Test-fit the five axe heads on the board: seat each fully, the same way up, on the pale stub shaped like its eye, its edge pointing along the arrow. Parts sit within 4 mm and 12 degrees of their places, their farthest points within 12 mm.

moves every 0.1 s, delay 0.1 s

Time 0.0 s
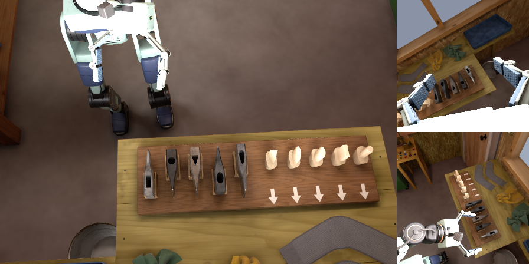C570 R458704353492565424402509518138e408626467

hold
B500501500
B501505499
B502510499
B502516498
B503521497
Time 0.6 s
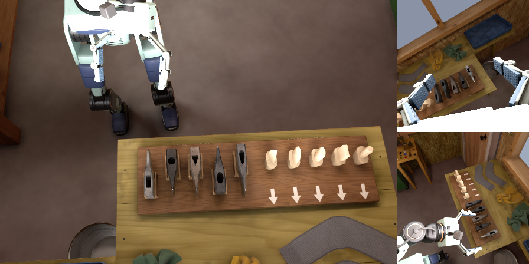C570 R460703353492565424402509518138e410626467

B504525497
B505528496
B505531496
B505534496
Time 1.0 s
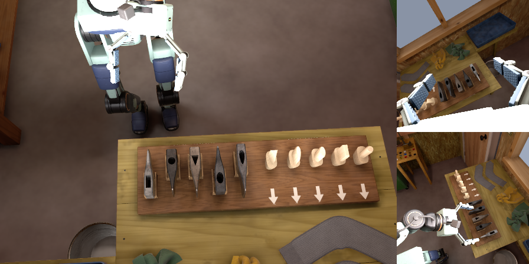C570 R471704351492565424402509519138e425626466

B505535496
B506536495
B506536495
B505536495
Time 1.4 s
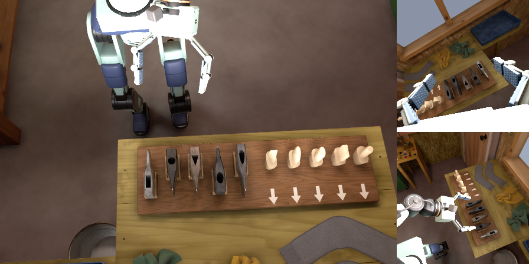C570 R485704350490565425403509520138e441626465

B505535495
B505533495
B505530496
B504527497
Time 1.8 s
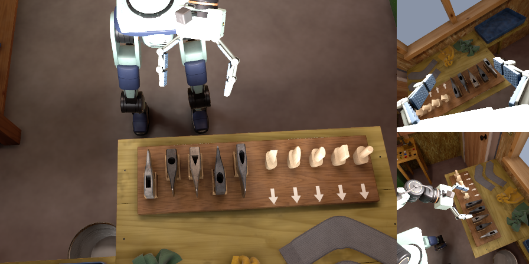C570 R499704348489565425403509522138e455626464

B504523497
B503519497
B502515498
B501510499
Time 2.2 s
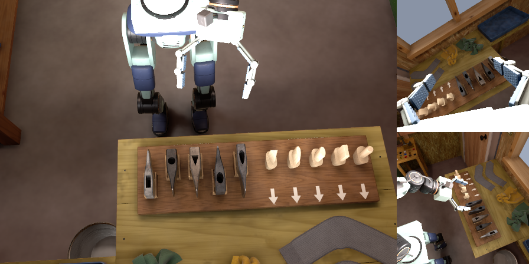C570 R507704347489565425403509523138e464626463

hold
hold
hold
hold
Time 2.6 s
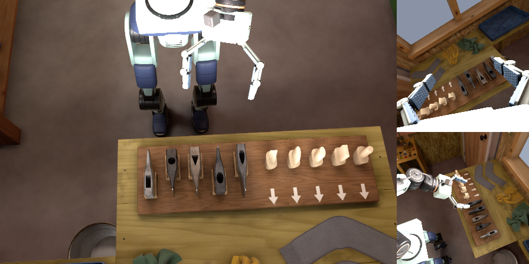C570 R509704347488565425403509523138e465626463

hold
R502505499500500500460
R504511497500500500460
R508522494500499501460
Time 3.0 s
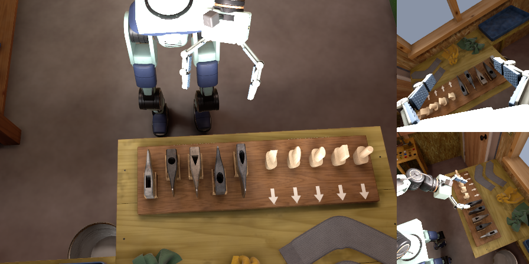C570 R509704347489565425403509523138e465626463

R511531492500497501460
R513539490500495501460
R515544490500493502460
R516548490500492503460
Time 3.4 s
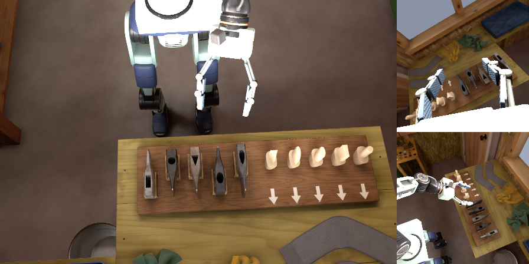C570 R514717343490565424402508519089e473625454

R516549489500492502469
R516549490500492502500
R515549491500492502500
R515550491500491502500
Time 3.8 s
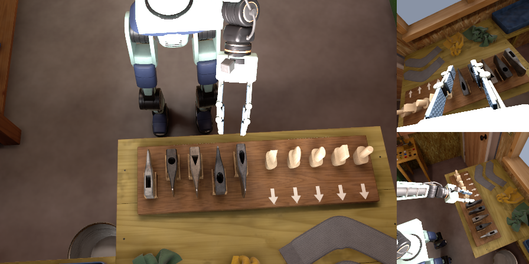C570 R520738339496564424400504508044e486626437

R514548491500492502500
R513547491500494502500
R512545492500496501500
R509538494500497500500
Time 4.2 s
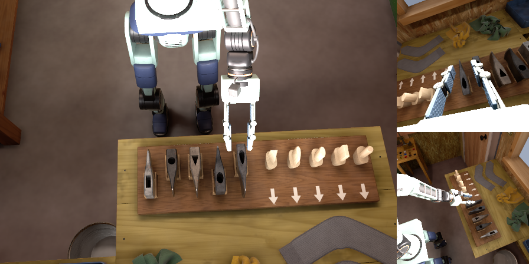C570 R527762334503564424400500496044e503638412

R506530496
R503521497
R502512498
R500505500
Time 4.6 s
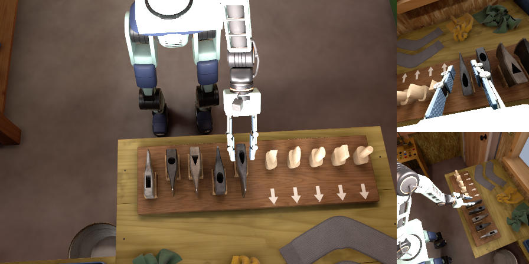C570 R530774332504564424400500494044e507645403

hold
hold
hold
R501503498
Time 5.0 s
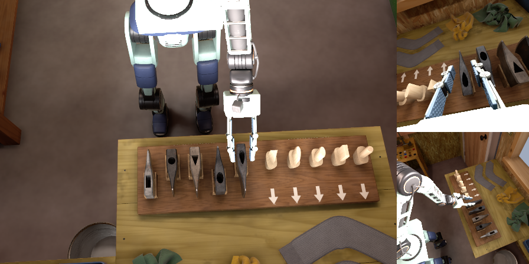C570 R530775333504564424400500494044e507645403

R502507496
R504514492
R505520489500501500500e513518485
R504524487
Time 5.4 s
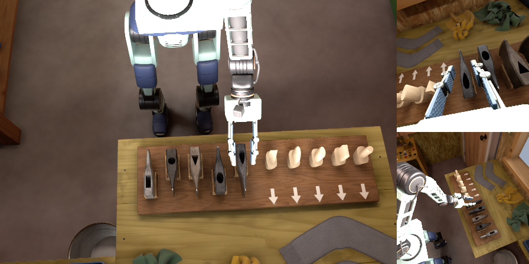C570 R531781329504564424400500495044e510650399

R502525487
R500522488
R500519490
R501514493
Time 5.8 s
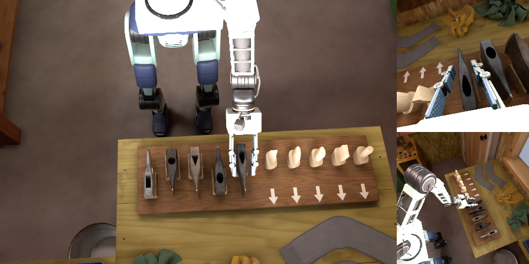C570 R531789324503564424400500496044e513658392

R501509495500499500460
R500503498500500501460
R500499500500500503460
R502497500500500506466
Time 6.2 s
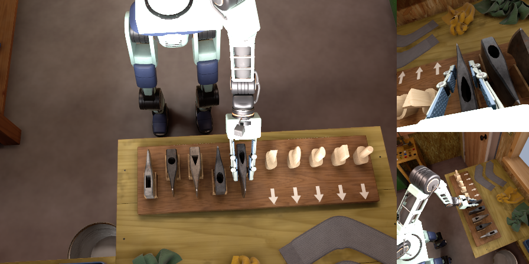C570 R531793323503564424400499495028e514662389

R504496500499500509500
R505495500499500513500
R506494500499500515500
R507494500498500516500
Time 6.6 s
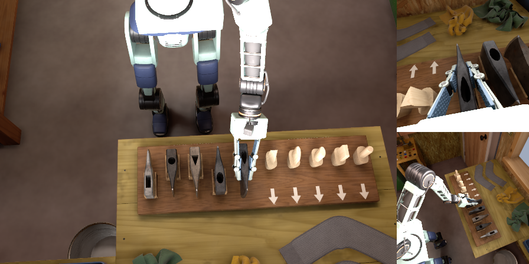C570 R532792323493564423402483495025e521662393

R507493500498499515500
R505492500499499510500
R504490500500500505500
R502486500
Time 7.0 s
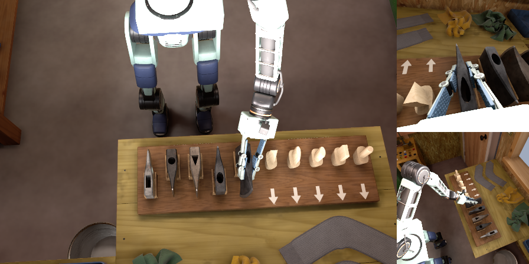C570 R534791323482560422406465495024e530665399

R500483500500500499500
R498479501500500497500
R498479501500500495500
R498484501500500494500
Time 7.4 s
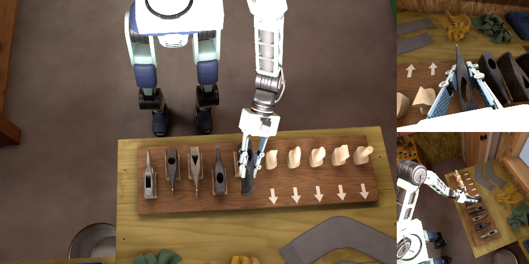C570 R534784323484561422405469495024e526658402

R498490501500500495500
R499494501
R500496501
hold
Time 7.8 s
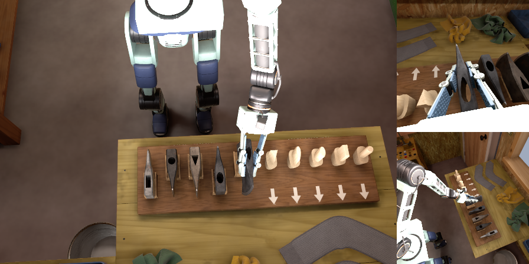C570 R534781323487562422404473495024e523656402

hold
R499497501501500500500
hold
R500495501
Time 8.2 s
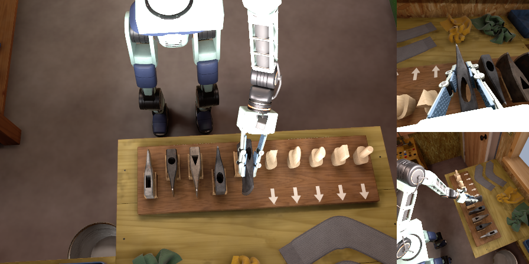C570 R534781323487562423404473495024e523656402

R501491502
R502482502
R505472502500500498500
R511467501500500496500
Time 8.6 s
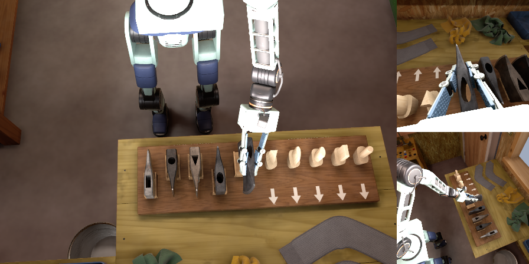C570 R535777323487562423404473495024e522653404

R519467502499501494500
R529472502498501492500
R537479503498500491500
R542486503499500490500
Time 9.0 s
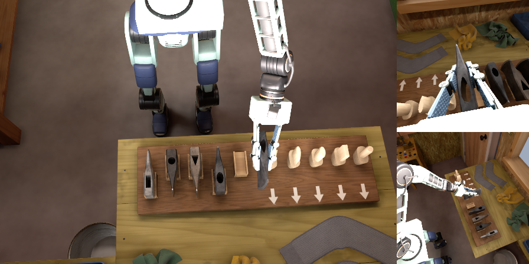C570 R545765323493562422401484496024e517646410

R547492503499500489500
R547498503499500491500
R543503504499499494500
R533507503499499497500
